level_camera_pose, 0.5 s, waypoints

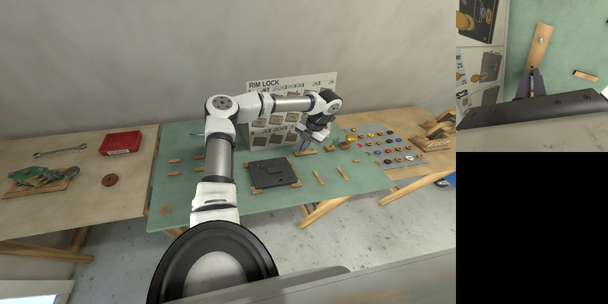R 330 503 451, 1 100 0, 64 0 -77, 8. Base. Head -10 50. Camera 549, 0 77 64, 100 0 0
R583626363501600500564500423008 B500500500 E500500

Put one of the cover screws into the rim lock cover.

R543616332501600500564500423000
